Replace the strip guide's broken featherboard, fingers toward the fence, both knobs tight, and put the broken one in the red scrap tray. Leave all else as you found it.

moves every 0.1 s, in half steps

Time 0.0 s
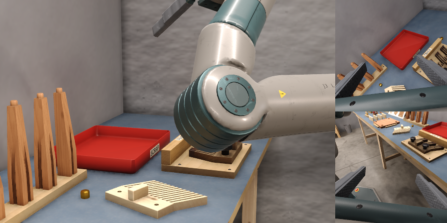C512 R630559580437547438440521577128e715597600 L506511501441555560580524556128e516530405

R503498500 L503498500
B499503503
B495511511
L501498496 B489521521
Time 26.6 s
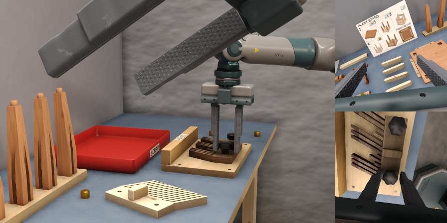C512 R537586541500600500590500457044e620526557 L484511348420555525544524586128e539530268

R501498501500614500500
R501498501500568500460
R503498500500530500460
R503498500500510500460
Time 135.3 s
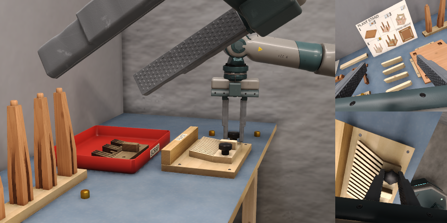C512 R545586567500600500597500475032e629531561 L484511348420555525544524586128e539530268

R504500498499654499500
R504500498499652499500
R504500498499616499500
R504500498500570500512
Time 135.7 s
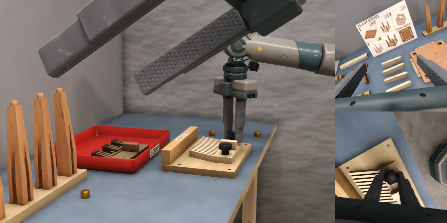C512 R545586567500600500553500415032e629531561 L484511348420555525544524586128e539530268

hold
R504500498
hold
hold
hold
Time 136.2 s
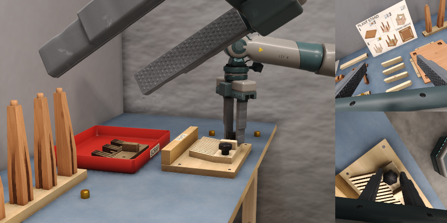C512 R545586567500600500546500411044e630532561 L484511348420555525544524586128e539530268

R503498500500452500500
R503498500500404500500
R501498501500366500500
R501498501500352500500
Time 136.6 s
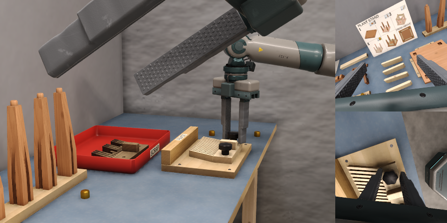C512 R545586567500600500577500436044e629532561 L484511348420555525544524586128e539530268

R500498500500348500500
R501498499500348500500
R503498500500346500500
R503498500500346500500
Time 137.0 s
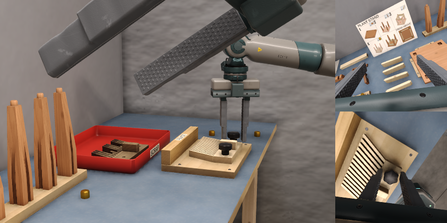C512 R545586567500600500599500515044e629532561 L484511348420555525544524586128e539530268

R503498500500346500500e499494499
R503498500500346500500
R501498501500346500500
R501498501500346500500
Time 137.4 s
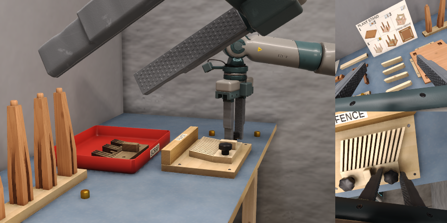C512 R545586567501600500554499584044e629531561 L484511348420555525544524586128e539530268

R501498501500348500500
R503498500500348500500
R503498500500348500500
R503498500500346500500
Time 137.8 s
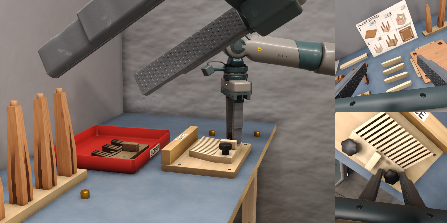C512 R545586567500600501472499596044e629531561 L484511348420555525544524586128e539530268

R503498500500346500500
R503498500499346499500
R503498500499346499500
R501498501499346499500
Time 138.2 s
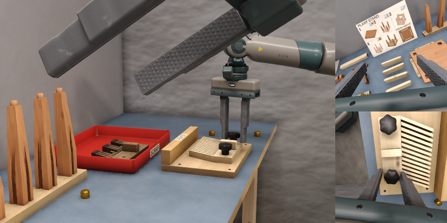C512 R545586567500600501409500542044e629531561 L484511348420555525544524586128e539530268

R501498501500346500500e499494499
R503498500500346500500
R503498500500346500500
R501498499500348500500
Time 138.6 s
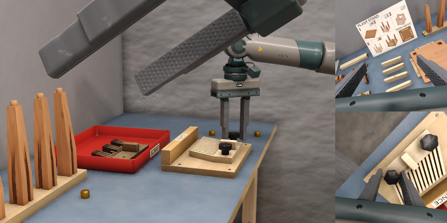C512 R545586567500600500409500459044e630530561 L484511348420555525544524586128e539530268

R501498501500350500500
R501498501500386500500
R503498500500430500460
R501498499500470500460
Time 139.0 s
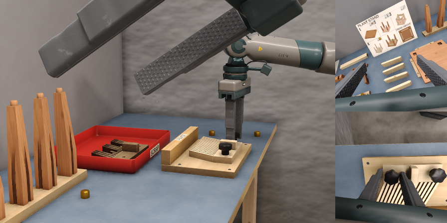C512 R545586567500600500455500411044e630530561 L484511348420555525544524586128e539530268

R501498499500490500460
R503498500500498500490
R503498500500500500490
R503498500500500500490
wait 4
R503498500500548500500
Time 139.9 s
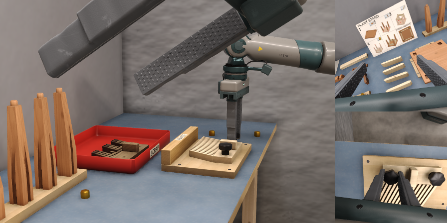C512 R545586567500600500459500409032e629530561 L484511348420555525544524586128e539530268

R503498500500596500500
R504498501500634500500
R503498503500646500500e496496499
R503498503500650500500
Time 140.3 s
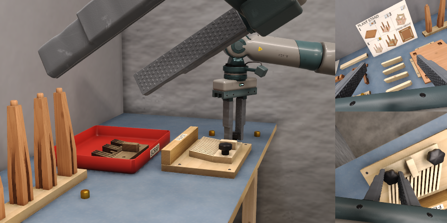C512 R545586567500600500415500448032e629530561 L484511348420555525544524586128e539530268

R503498503500652500500
R504498501500654500500
R504498501500654500500
R504498501500654500500
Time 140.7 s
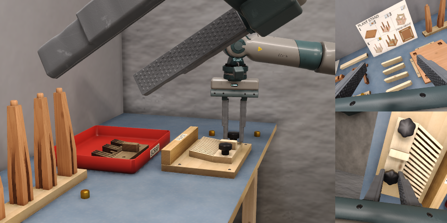C512 R545586567500600500404500529032e629530561 L484511348420555525544524586128e539530268

R504498501500654500500
R506498503500654500500
R506498503500654500500
R507498501500654500500e497500500
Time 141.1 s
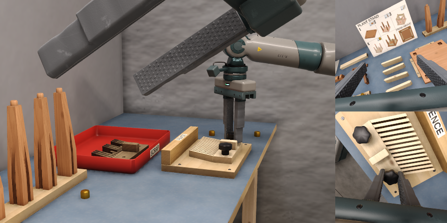C512 R545586567500600500459500591032e629531561 L484511348420555525544524586128e539530268

R507498501500654500500
R507498501500654500500
R506498500500654500500
R506498500500654500500
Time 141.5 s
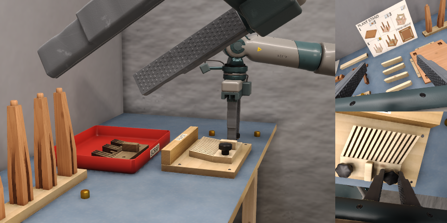C512 R545586567500600500542500591032e629531561 L484511348420555525544524586128e539530268

R506498500500654500500
R506498500500654500500e497498500 Le501498499
R506498500500654500500
R506498500500654500500
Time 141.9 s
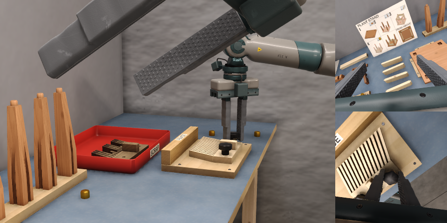C512 R545586567500600500596500528032e629531561 L484511348420555525544524586128e539530268

R506498500500654500500
R504498498500654500500
R504498498500654500500
R504498498500650500500
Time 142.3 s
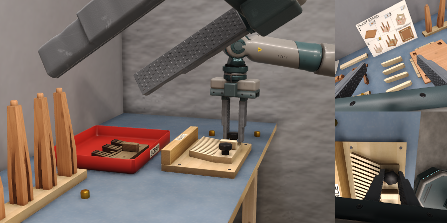C512 R545586567500600500584500446032e629532561 L484511348420555525544524586128e539530268

R504498498500616500500
R504498498500570500512
hold
R503498500
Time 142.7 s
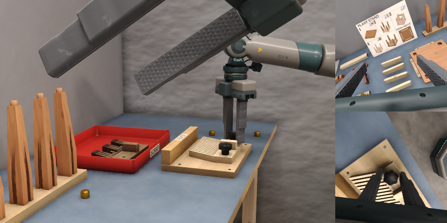C512 R545586567500600500547500412044e629532561 L484511348420555525544524586128e539530268

hold
hold
hold
hold
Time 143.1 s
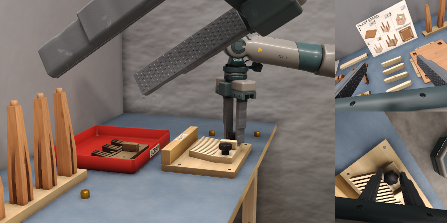C512 R545586567500600500546500411044e629532561 L484511348420555525544524586128e539530268

R501498499500452500500
R501498499500404500500
R503498500500366500500e497494500
R503498500500354500500
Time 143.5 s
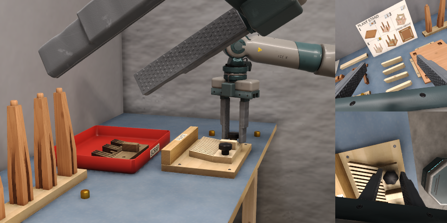C512 R545586567500600500583500444044e629532561 L484511348420555525544524586128e539530268

R503498500500350500500
R503498500500348500500
R503498500500346500500
R501498501500346500500
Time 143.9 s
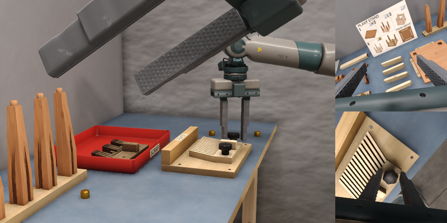C512 R545586567501600500597499525044e629531561 L484511348420555525544524586128e539530268

R501498501500346500500
R501498501500346500500
R503498500500346500500
R503498500500346500500
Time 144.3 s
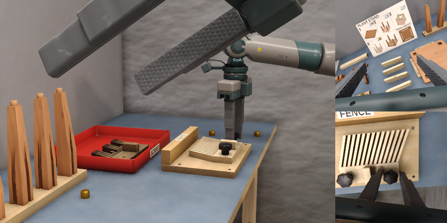C512 R545586567501600501545499590044e629531561 L484511348420555525544524586128e539530268

R503500500500346500500
R503500500500346500500
R501498499499346499500
R501498499499348499500e497494497
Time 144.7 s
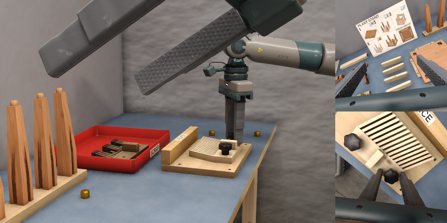C512 R545586567500600501462500592044e629531561 L484511348420555525544524586128e539530268

R501498499499348499500
R501498501499348501500
R503498500499346501500
R503498500500346500500
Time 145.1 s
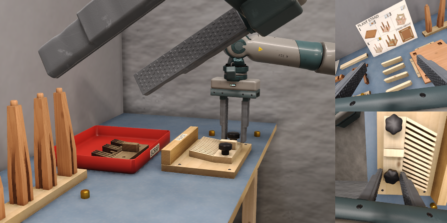C512 R545586567500600500405500532044e629530561 L484511348420555525544524586128e539530268

R503500500500346500500
R503500500500346500500
R503498500500346500500
R503498500500346500500
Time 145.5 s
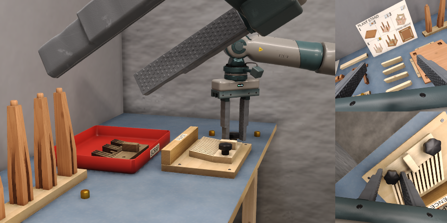C512 R545586567500600500414500450044e630530561 L484511348420555525544524586128e539530268

R501498499500350500500
R501498499500386500500
R501498499500432500460
R501498501500470500460
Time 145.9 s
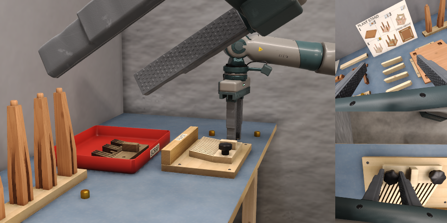C512 R545586567500600500457500410033e630531561 L484511348420555525544524586128e539530268

R501498501500490500464
hold
hold
hold
R501498501500548500500e499494499
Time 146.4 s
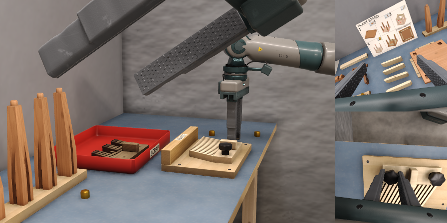C512 R545586567500600500458500409032e629531561 L484511348420555525544524586128e539530268

R501498501500596500500
R501498501500634500500
R503498503500648500500
R503498503500654500500
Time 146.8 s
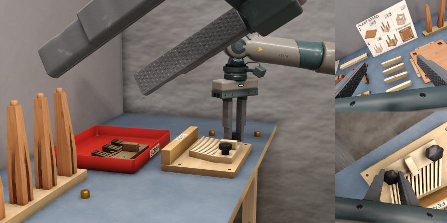C512 R545586567500600500410499456032e630530561 L484511348420555525544524586128e539530268

R503498503500656500500
R503498503501656499500
R504498504501656499500
R506498503500656500500
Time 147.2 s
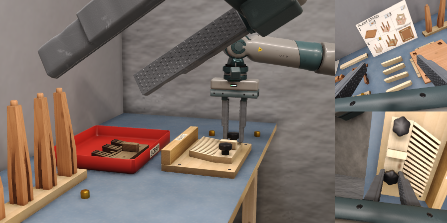C512 R545586567500600500408499539032e629531561 L484511348420555525544524586128e539530268

R506498503500656500500e496496499 Le501498499
R506498503500656500500
R506498503499656499500
R507498501499656499500
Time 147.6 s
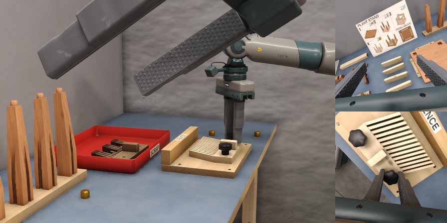C512 R545586567500600501468499595032e629530561 L484511348420555525544524586128e540530267

R507498501499656499500
R507498501500656500500
R507498501500656500500
R506498500500656500500
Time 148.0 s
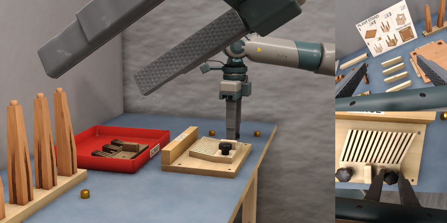C512 R545586567500600501551499586032e629531561 L484511348420555525544524586128e539530267

R507498498500656500500
R507498498499656501500
R507498498499656501500e500500500
R507498498499656501500
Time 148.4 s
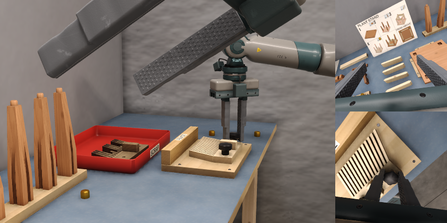C512 R545586568501600500598499519032e629531561 L484511348420555525544524586128e539530268

R506498497499656501500
R504498498499656501500
R504498498499656501500
R504498498500654500500
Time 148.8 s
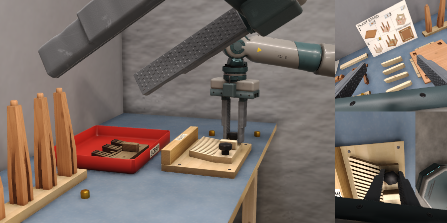C512 R545586567500600500579499438032e629532561 L484511348420555525544524586128e539530268

R504498498501618501500
R503498500501572501512
hold
hold
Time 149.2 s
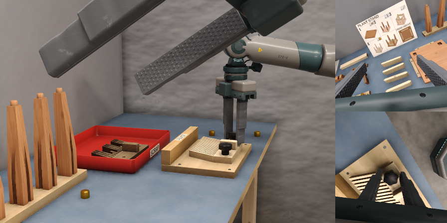C512 R545586567500600500547500412044e629532561 L484511348420555525544524586128e539530268

R501500499
hold
hold
hold
R503498500500454500500
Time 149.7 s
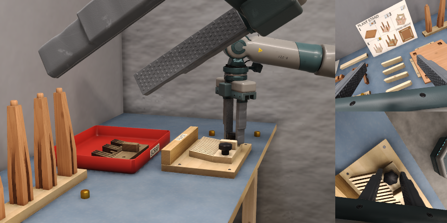C512 R545586567500600500547500411044e629532561 L484511348420555525544524586128e539530267

R503498500500406500500
R503498500499368499500
R503498500500354500500e494494500
R501498501500348500500
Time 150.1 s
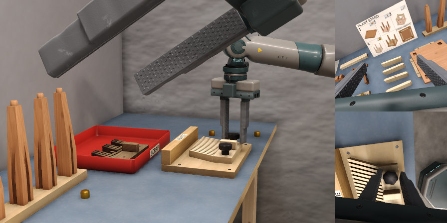C512 R545586567500600500588499453044e629532561 L484511348420555525544524586128e539530267

R501498501500346500500
R503498500500346500500
R501498499500346500500
R503498500500346500500
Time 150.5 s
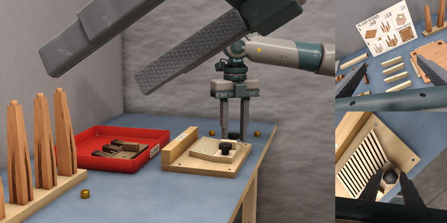C512 R545586567501600500594499535044e629531561 L484511348420555525544524586128e539530268

R503498500500346500500
R503498500500348500500
R501498501499348501500
R501498501499348501500
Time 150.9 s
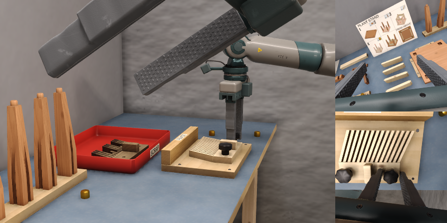C512 R545586567501600501535499594044e629531561 L484511348420555525544524586128e539530268

R501498501500346500500
R503498500500346500500e499492499 Le500498500
R501498499500346500500
R501498499500346500500
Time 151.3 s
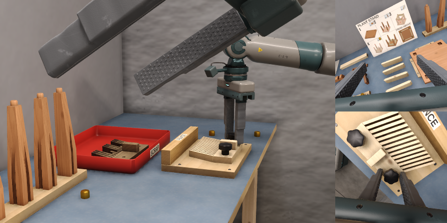C512 R545586567500600501453499588044e629530561 L484511348420555525544524586128e539530268

R503500500500346500500
R503500500500346500500
R503500500500346500500
R501498499500346500500
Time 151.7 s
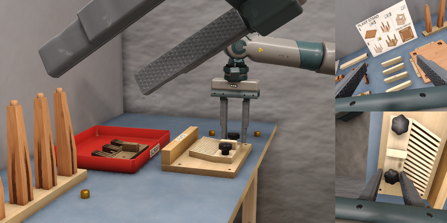C512 R545586567500600501402499522044e630530561 L484511348420555525544524586128e539530268

R501498499500348500500
R503498500500348500500
R503498500500346500500
R503498500500350500500
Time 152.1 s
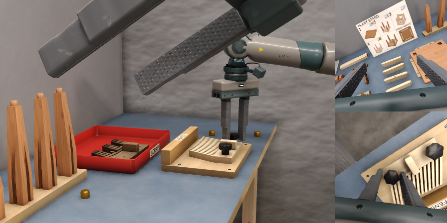C512 R545586567499600500419499441044e630531561 L484511348420555525544524586128e539530268

R503498500500384500500
R503498500500432500460
R503500500500470500460
R500500500500490500461
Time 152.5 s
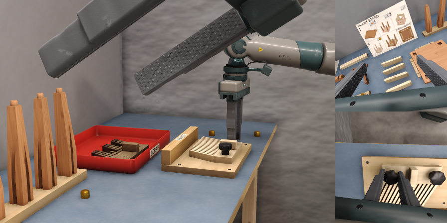C512 R545586567499600499458499409032e630531561 L484511348420555525544524586128e539530267

R501500501
hold
hold
R501500501501548499500
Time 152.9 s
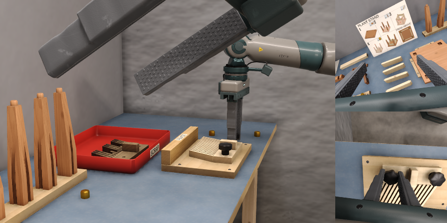C512 R545586567499600499458499409032e630531561 L484511348420555525544524586128e539530268

R501500501501596499500e494494497
R503500503501634499500
R503500503501648499500
R503500503501652499500
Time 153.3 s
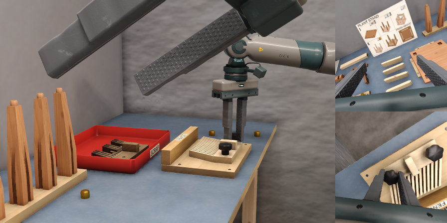C512 R545586567499600500410499457032e630530561 L484511348420555525544524586128e540530267

R503500503501654499500
R503500503501656499500
R504500504499656499500
R506500503499656499500
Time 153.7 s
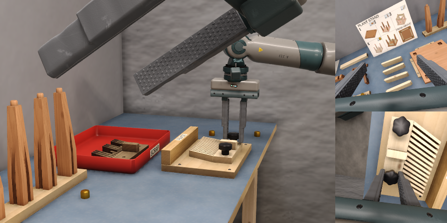C512 R545586567499600500408499539032e630531561 L484511348420555525544524586128e540530267

R506500503499656499500
R506500503499656499500
R506500503499656499500e496498499
R507500501499656499500
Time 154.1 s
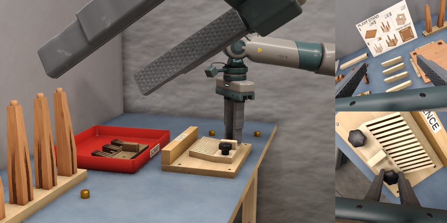C512 R545586567500600501469499595032e629531561 L484511348420555525544524586128e540530267

R507500501499656499500
R507500501499656499500
R507500501499656501500
R507500498499656501500
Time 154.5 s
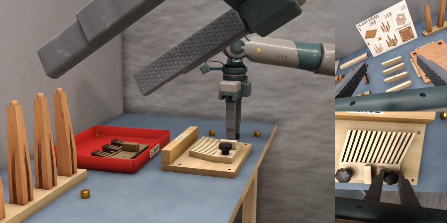C512 R545586567500600501551499586032e629531561 L484511348420555525544524586128e539530268

R507500498499656501500
R507500498499656501500
R507500498499656501500e499500501
R506500497499654501500
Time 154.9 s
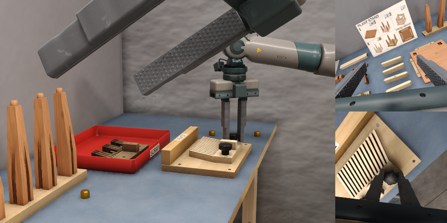C512 R545587568501600500598499517032e629531561 L484511348420555525544524586128e539530268

R506500497499654501500
R504500498499654501500
R504500498499656501500
R504500498500652503500
